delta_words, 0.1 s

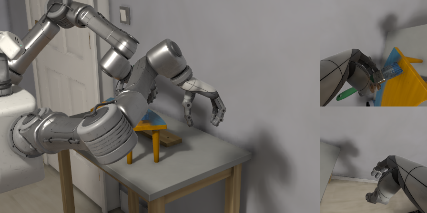R 114 477 1210, 1 100 0, 98 -1 19, 53, tips 13 16 134, 25 85 136, 7 86 135, -11 86 131. L -75 512 1512, -14 79 59, -96 3 -26, 30, tips 14 -25 134, 27 -72 135, 8 -72 135, -11 -47 60. Base. Camera 745, -1 34 94, 100 2 0

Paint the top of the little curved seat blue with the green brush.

R right 0 open 1t500500500i500500500m500500500r500500500 L right 12 down 13 near 12 cw 3 close 15t497458483i496522492m498521490r500500500 B500500500
